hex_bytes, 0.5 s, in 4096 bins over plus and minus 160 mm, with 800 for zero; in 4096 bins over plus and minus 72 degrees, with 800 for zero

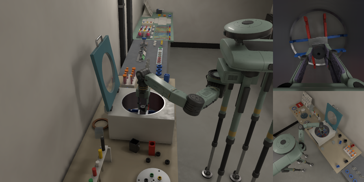R 38 880 1248, 0 100 0, 97 0 -25, 33. Base. Camera 1036, 0 52 86, 100 0 0

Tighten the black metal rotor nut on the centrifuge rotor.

7F87FE8027FB801E85D4B800800800
